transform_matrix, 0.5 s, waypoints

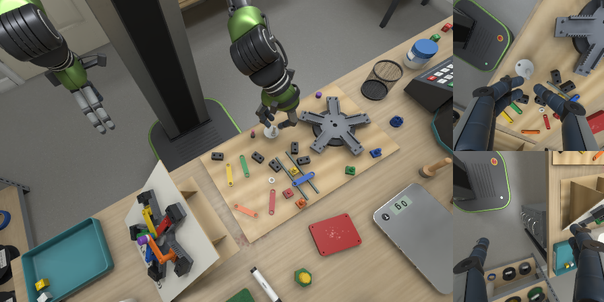R 191 -221 194, 29 0 -96, 96 0 29, 126, tips 0 -75 146, 12 74 147, -12 74 147. L 418 168 104, 0 0 -100, 86 51 0, 15, tips 0 17 146, 12 -16 147, -12 -16 147. Base. Camera 685 -86 697, -40 15 -90, 50 86 -8
right matrix: 0.001 0.956 0.294 0.191 1.000 -0.001 0.001 -0.221 0.001 0.294 -0.956 0.194; gripper: 0.126; thumb: 0.000 -0.075 0.146; index: 0.012 0.074 0.147; middle: -0.012 0.074 0.147
left matrix: -0.515 0.857 -0.002 0.418 0.857 0.515 0.003 0.168 0.004 -0.001 -1.000 0.104; gripper: 0.015; thumb: 0.000 0.017 0.146; index: 0.012 -0.016 0.147; middle: -0.012 -0.016 0.147
base: 0.000 0.000 0.000

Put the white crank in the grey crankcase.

right matrix: 0.001 0.956 0.295 0.191 1.000 -0.001 0.000 -0.221 0.001 0.295 -0.956 0.194
left matrix: -0.495 0.869 -0.001 0.417 0.869 0.495 -0.002 0.167 -0.001 -0.002 -1.000 0.066; gripper: 0.016
